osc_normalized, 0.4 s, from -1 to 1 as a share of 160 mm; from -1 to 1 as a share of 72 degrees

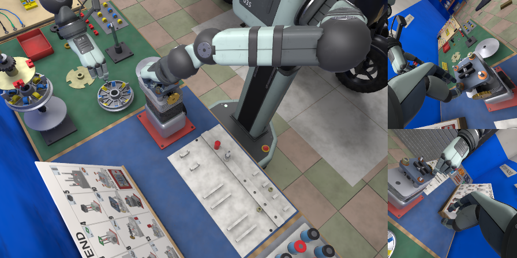R 614 -75 294, -1 0 -100, -1 100 0, 11, tips 13 23 104, 13 56 106, 5 37 63, -8 34 56. L 505 31 266, -1 0 -100, -31 95 0, 8, tips 11 -26 103, 12 -56 106, 5 -37 54, -9 -36 48. Base. Camera 723 452 880, -31 -37 -88, -80 59 4

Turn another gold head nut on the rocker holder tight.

[0.000, 0.000, 0.000, 0.000, 0.000, 0.000, 0.74, 0.000, 0.000, 0.000, 0.000, 0.000, 0.000, 0.000, 0.000, 0.000, 0.000, 0.000, 0.000, -0.003, 0.003, 0.005, 0.002, 0.000, 0.640, 0.75, 0.005, 0.018, 0.006, 0.000, 0.000, 0.000, 0.000, 0.001, 0.035, 0.002, 0.008, 0.032, 0.000, 0.000, 0.000]
